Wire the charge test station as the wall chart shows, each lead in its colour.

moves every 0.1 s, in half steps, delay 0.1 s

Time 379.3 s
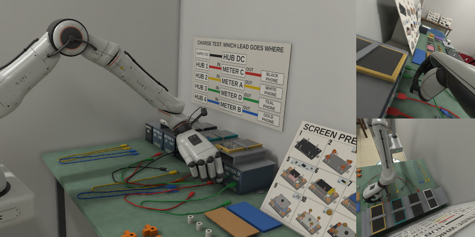C514 R535628533530595508543494410000t526559654i526574658m509564589r486561579l469559572e423511513

hold
hold
hold
hold
hold
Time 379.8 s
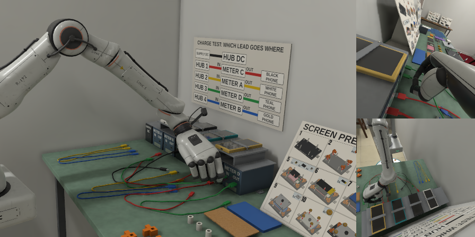C514 R535628533530595508543494410000t526559654i526574658m509564589r486561579l469559572e423511513

hold
hold
hold
hold
hold
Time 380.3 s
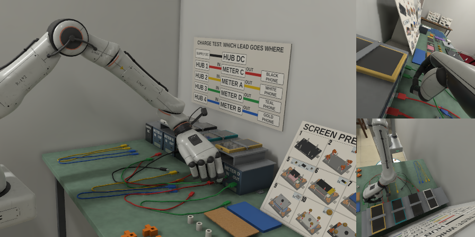C514 R535628533530595508543494410000t526559654i526574658m509564589r486561579l469559572e423511513

hold
hold
hold
hold
hold
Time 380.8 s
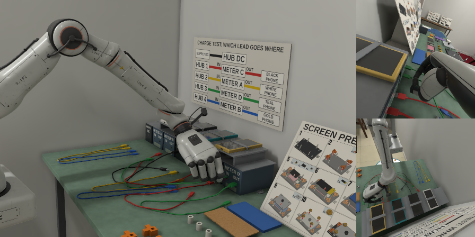C514 R535628533530595508543494410000t526559654i526574658m509564589r486561579l469559572e423511513

hold
hold
hold
hold
hold
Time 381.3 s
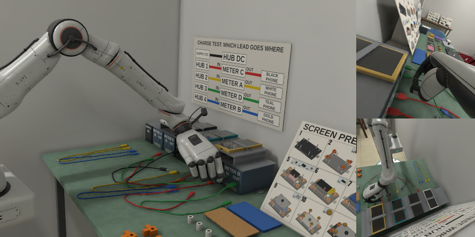C514 R535628533530595508543494410000t526559654i526574658m509564589r486561579l469559572e423511513

hold
hold
hold
hold
hold
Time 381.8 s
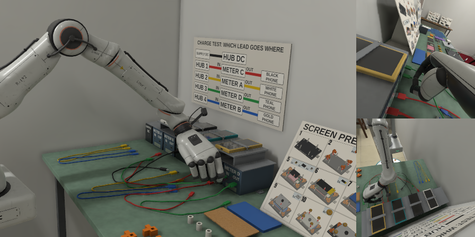C514 R535628533530595508543494410000t526559654i526574658m509564589r486561579l469559572e423511513

hold
hold
hold
hold
hold
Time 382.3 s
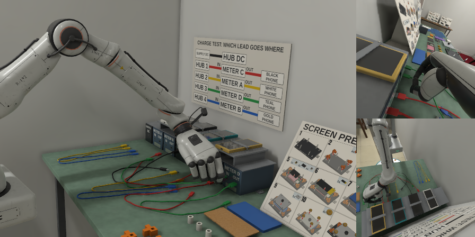C514 R535628533530595508543494410000t526559654i526574658m509564589r486561579l469559572e423511513

hold
hold
hold
hold
hold
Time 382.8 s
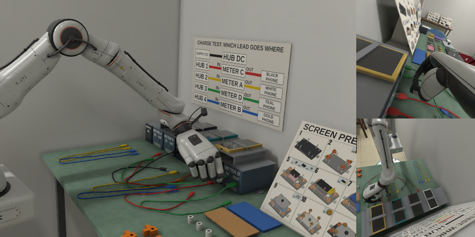C514 R535628533530595508543494410000t527559654i526574658m509564589r486561579l469559572e423511513

hold
hold
hold
hold
hold
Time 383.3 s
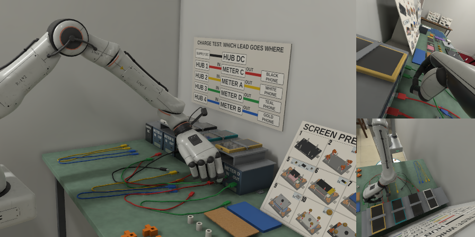C514 R535628533530595508543494410000t527559654i526574658m509564589r486561579l469559572e423511513

R482502488
R482502486
hold
hold
hold
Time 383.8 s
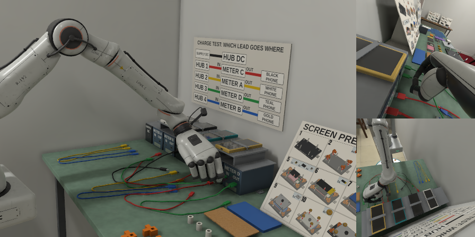C514 R535628533530595508543494410000t527559654i526574658m509564589r486561579l469559572e422511513

hold
hold
hold
hold
hold
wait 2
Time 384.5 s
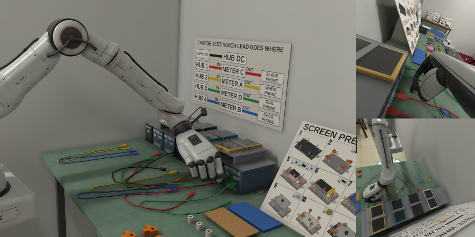C514 R535628533530595508543494410000t527559654i526574658m509564589r486561579l469559572e422511513

hold
hold
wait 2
R482500488
hold
hold
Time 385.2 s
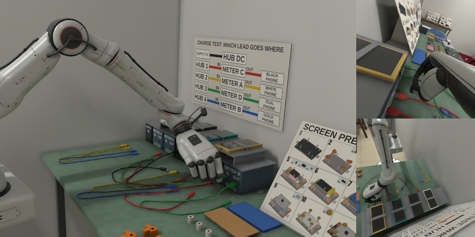C514 R535628533530595508543494410000t527559654i526574658m509564589r486561579l469559572e422511513

hold
hold
hold
hold
hold
